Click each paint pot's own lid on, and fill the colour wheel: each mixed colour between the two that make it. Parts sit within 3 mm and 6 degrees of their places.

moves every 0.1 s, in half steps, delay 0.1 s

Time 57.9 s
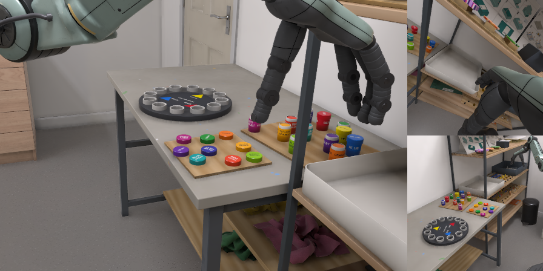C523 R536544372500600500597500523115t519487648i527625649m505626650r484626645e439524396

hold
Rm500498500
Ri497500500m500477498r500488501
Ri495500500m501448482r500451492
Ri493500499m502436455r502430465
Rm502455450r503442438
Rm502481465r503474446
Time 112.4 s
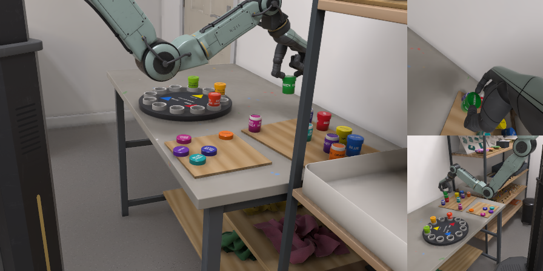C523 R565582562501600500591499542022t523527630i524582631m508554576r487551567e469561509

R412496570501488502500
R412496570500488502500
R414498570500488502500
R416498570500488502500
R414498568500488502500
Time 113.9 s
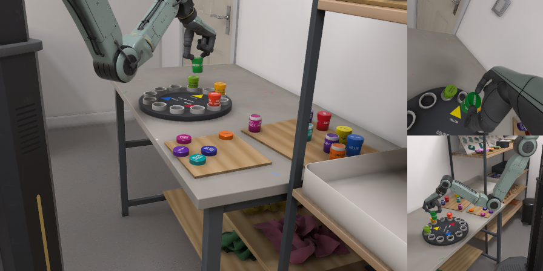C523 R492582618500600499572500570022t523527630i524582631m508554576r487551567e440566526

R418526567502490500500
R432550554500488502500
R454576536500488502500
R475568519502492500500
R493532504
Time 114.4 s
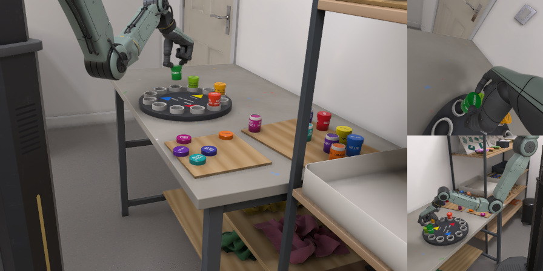C523 R476596630500600499565501576022t523527630i524582631m508554576r487551567e433567528

R500506498502498500500
hold
hold
R502516500
R500532502
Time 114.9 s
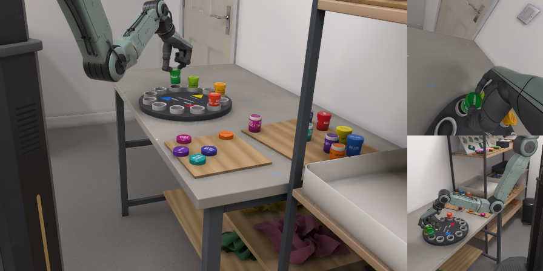C523 R476600630500600500564500577022t523527630i524582631m508554576r487551567e433567527

R500534500
R503526497
R503514497
hold
R500502500
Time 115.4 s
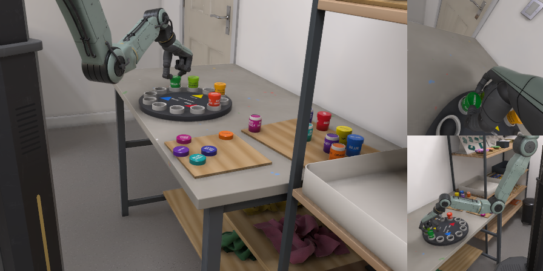C523 R476604630500600500564500577022t523527630i524582631m508554576r487551567e433568525

hold
Rt501515495i502486494
Rt500505498i500495498
Rt500499500i499500500
Ri500501500
Rt500498500i500501500
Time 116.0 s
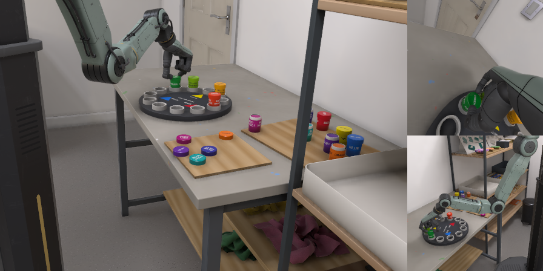C523 R476604630500600500564500577024t523526630i524583631m508554576r487551567e433568525

Ri500502500
Rt500496500i500504500
Rt499494502i499509500m500499504r500499503
Ri498507501m500498508r500497507
Rt499499500m500498509r500497508
R501496494500502500500m500499508r500499507
R508476467500506500500m500500506r500500505
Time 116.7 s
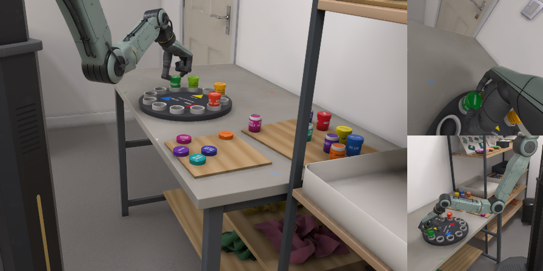C523 R476604630500600500564500577032t522520631i522591632m508552584r487548575e433568525

R514460433500508500500
R518468408500508500500r500500502
R519484395500508500500m500500501
R521496392500510500500
R523500392498508501500
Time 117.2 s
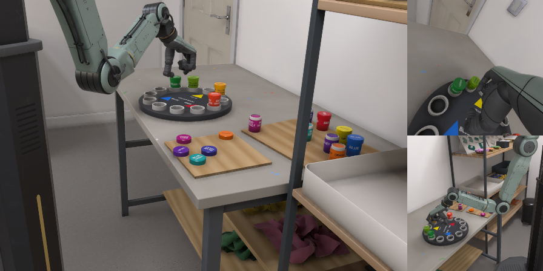C523 R481597609500600501570499571031t522521630i522591632m508552589r487549579e430575509

R523502392498506501500
R523502392498506500500
R521504392498508500500
R521504394498508500500
R521506394498506500500
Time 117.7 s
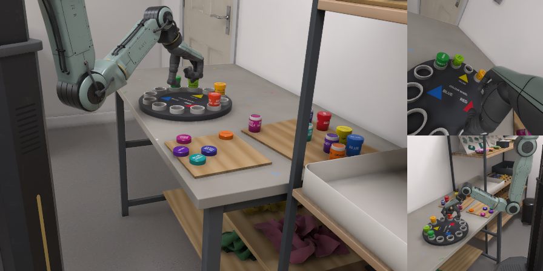C523 R488598576500600501575499566031t522521630i522591632m508552589r487549579e423578490

R521508394498506501500
R521508392498508501500
R521508394498508500500
R519510394498508500500
R517512393498510500500
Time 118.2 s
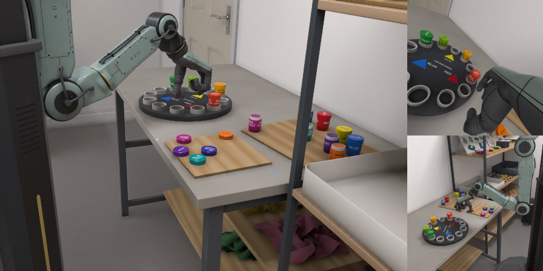C523 R494600550500600501579500562031t522521630i522591632m508552589r487549579e411578478

R517514395498510500500
R514516398498510500500
R511516402498510500500
R511518402496512499500
R508518403496514499500
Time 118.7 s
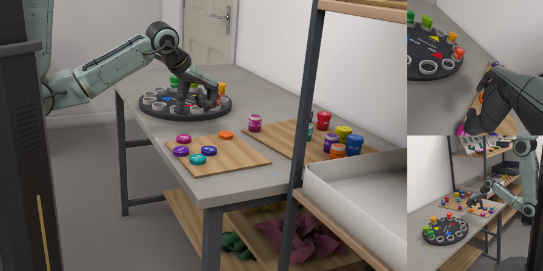C523 R498604522500600501584500554031t522521630i522591632m508552589r487549579e397576478

R506520403498514500500
R505522402498516500500
R504522404498518500500
R500524403498518500500
R499530399498520501500
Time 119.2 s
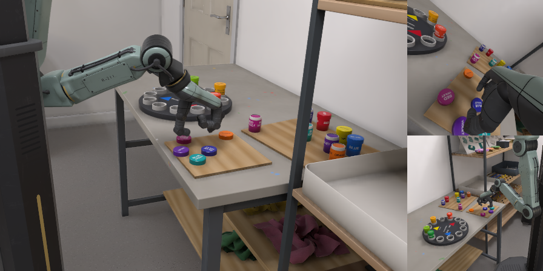C523 R500610492500600501592499539031t522521630i522591632m508552589r487549579e392575487

R497528415498520501500
R498516454
hold
hold
R502500500
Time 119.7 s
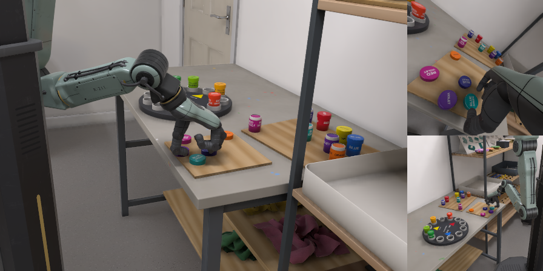C523 R500614481500600501595500531031t522521630i522591632m508552589r487549579e393575491

hold
hold
R502498499
hold
hold
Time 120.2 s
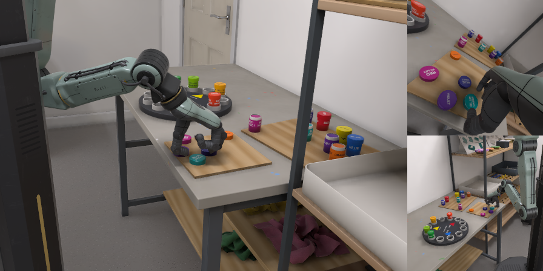C523 R500613481500600500595500531031t522521630i522591632m508552589r487549579e393575491

hold
R500518500
R498532501
R498522501
R500506500
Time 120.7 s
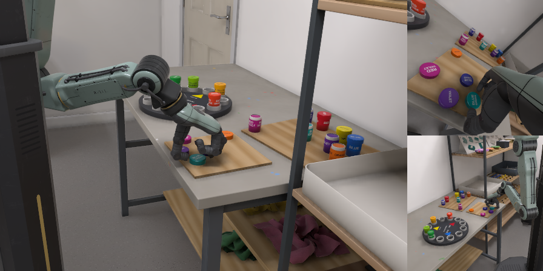C523 R500618481500600500595500531031t522521630i522591632m508552589r487549579e392575491

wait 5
R498498501
hold
R500500500
hold
hold
Rt500504498i500496498
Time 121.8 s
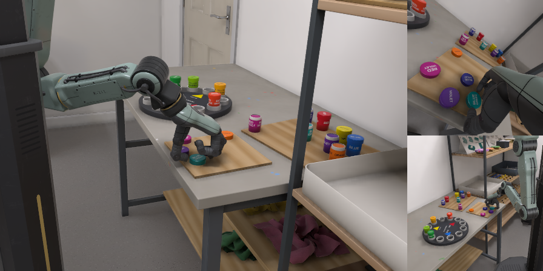C523 R500618481500600500595500531031t522521630i522591632m508552589r487549579e392575491

Rt501505498i501495498
Ri501495499
Ri500496500
Rt500502500i500495500
Rt500504500i501495500
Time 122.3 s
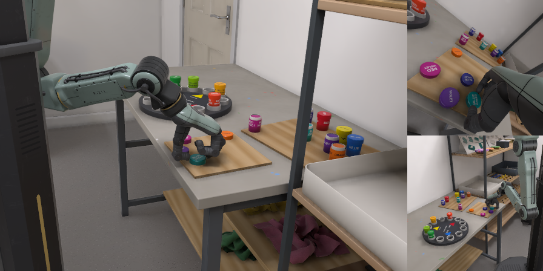C523 R500618481500600500595500531022t522526629i523584630m508552589r487549579e392575491

Rt500504500i501495500
Rt500502499i500497499
Rt501509497i501491496m500500497r500500497
Rt502516494i503485493m500500496r500500496
R511480507t501517494i503483492
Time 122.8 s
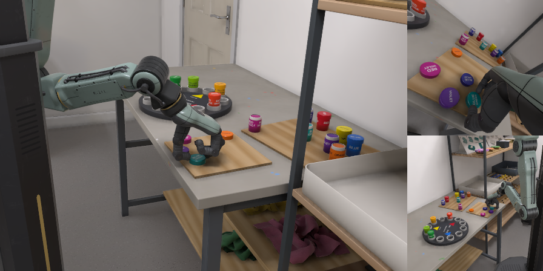C523 R500617481500600500595500531021t523528629i523583631m508552587r487549577e392575491

R533444518500498500500t501519493i503481492m500500496r500500497
R557428530498496500500m500500496r500500497
R577440539500496500500m500500496r500500497
R590456546502496500500m500500496r500501497
R593468549500494500500m500500496r500501497
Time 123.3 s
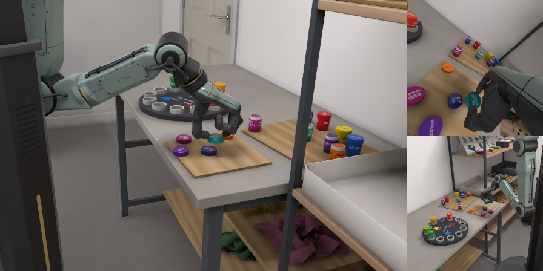C523 R516603490500600500594500534021t523528630i523582631m508552581r487549572e411578484

R595474549
R595480549502496499500m500501497r500501497
R595484549502494499500
R597488550
R597492550500496498500m500501499r500501499
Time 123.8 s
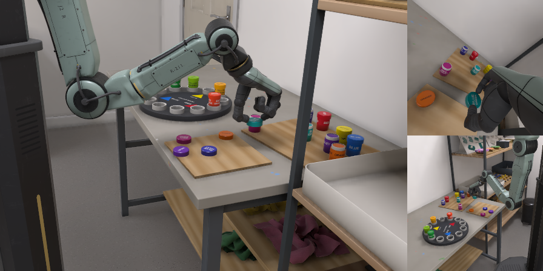C523 R546597506499600500592501538021t523528630i523582631m508553576r487551568e439576484

R597496550500496498500
R597498550500496498500
R597500550500496498500
R596508547501496496500
R594518547501496496500
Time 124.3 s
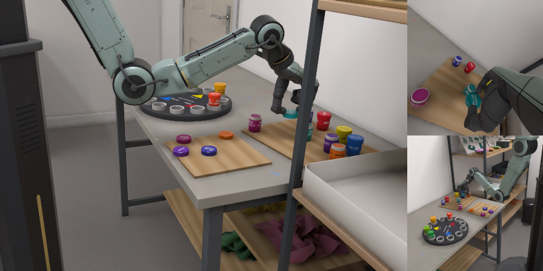C523 R570597519499600499591501542021t523528630i523582631m508554576r487551568e464567490

R572518535500496498500
R533508516
hold
hold
hold
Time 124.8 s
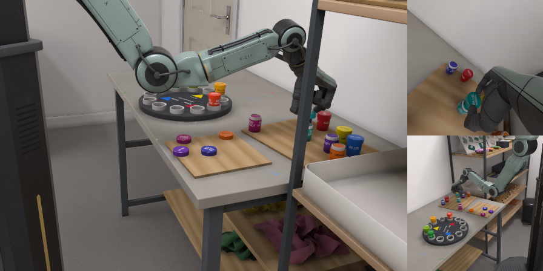C523 R579599524500600500590500543021t523528630i523582631m508554576r487551568e472563492

hold
hold
R500504498
hold
hold
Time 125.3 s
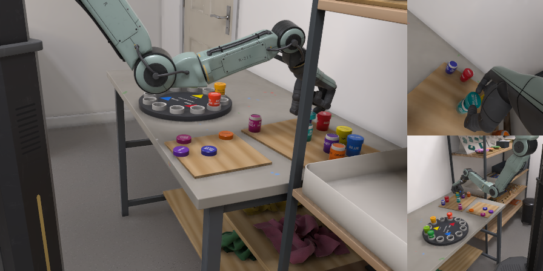C523 R579600524500600500590500543021t523528630i523582631m508554576r487551568e471563492

hold
R500522500
R500542500
R500538500
R500524498500500498500
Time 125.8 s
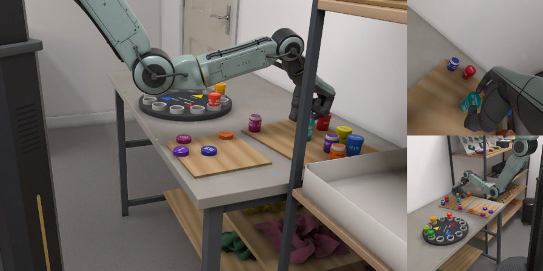C523 R579607524500600500590500543021t523528630i523582631m508554576r487551568e470564492

R499524498
R496532499
R494542499
R494548499
R494548501
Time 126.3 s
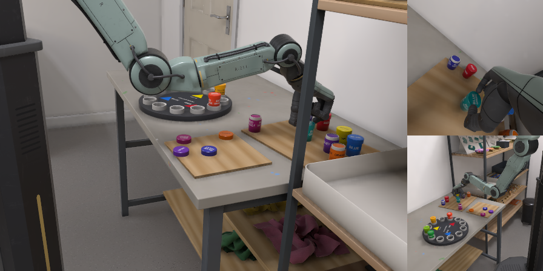C523 R579608523502600501590498543022t523528628i523584630m508554576r487551568e470564492

R494540501
R496508499
R500476500
R502472500
R500480500
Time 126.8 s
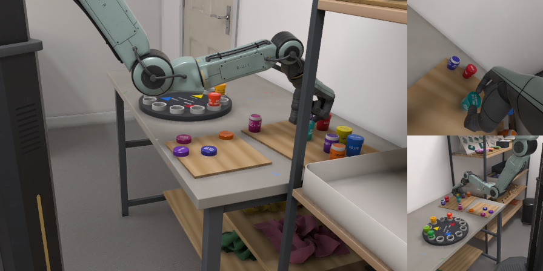C523 R579605524500600500590500543021t523528629i523583631m508554576r487551568e470564492

hold
hold
hold
hold
R500496502
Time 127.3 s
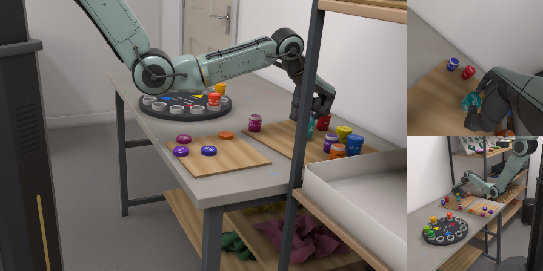C523 R579604523500600500590500543021t523528630i523582631m508554576r487551568e471564492

hold
hold
hold
R469480526500494500500
R438460553500490500500
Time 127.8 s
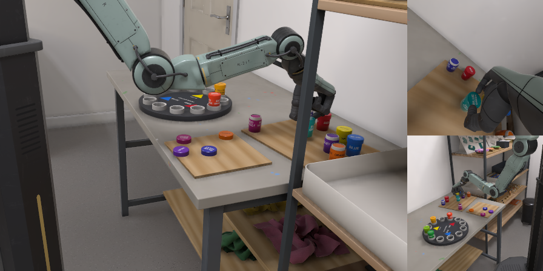C523 R575601527501600500589500546021t523528630i523582631m508554576r487551568e469564493

R420460567500490500500
R417468571500488502500
R417476573501488502500
R419480571501488502500
R417482571500488502500
